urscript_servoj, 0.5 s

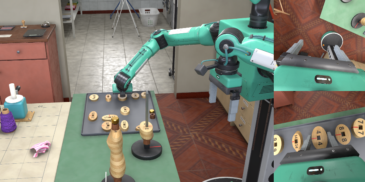R joints 66 56 -92 91 50 -100 142, 547 -500 842, -12 -63 -77, -98 18 0, 55. L joints 150 75 -126 117 112 -103 40, 431 416 1228, 0 0 -100, 0 -100 0, 110. Torso joints 687. Base. Camera 906 1199 1714, -23 -87 -44, -97 26 -1
servoj([1.1439, 0.9702, -1.6090, 1.5951, 0.8694, -1.7409, 2.4863]) # right
rq_move(129) # right
servoj([2.6147, 1.3067, -2.2059, 2.0417, 1.9611, -1.8019, 0.6980]) # left
rq_move(0) # left
set_torso([0.687])
set_base([0.000, 0.000, 0.0000])

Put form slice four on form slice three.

servoj([1.1440, 0.9676, -1.6084, 1.5954, 0.8697, -1.7434, 2.4878]) # right
rq_move(172) # right
set_base([0.000, 0.000, 0.0004])
